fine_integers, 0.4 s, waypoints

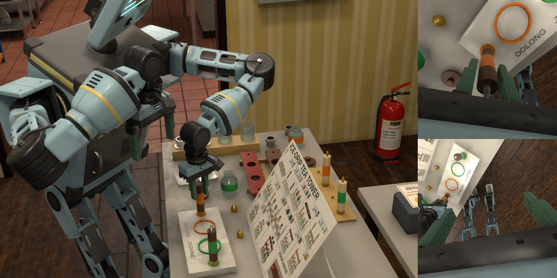R 399 -166 434, 0 0 -100, 0 -100 0, 110. L 307 96 105, 0 0 -100, -26 -97 0, 32. Base. Camera 1209 -953 1055, -55 68 -48, 79 60 -6
39950,-16593,43436,-31392,-45,-40,11000,30740,9638,10532,31141,-4075,-32,3212,0,0,0

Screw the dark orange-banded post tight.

39949,-16586,43435,-31395,-44,-39,11000,30764,9624,10476,30089,8989,-28,3212,0,-11,-1
